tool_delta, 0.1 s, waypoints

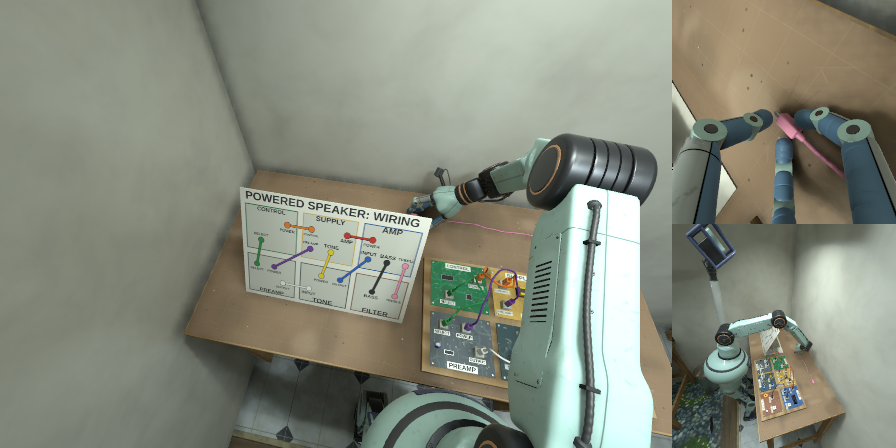R 247 734 503, -63 77 11, 75 64 -14, 25, tips 0 -21 147, 18 10 147, -18 10 146. Base. Camera 754, 0 84 54, 100 0 0

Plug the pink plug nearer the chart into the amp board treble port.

R499501503500500500501t500500500i501501500m500500500 B500500500
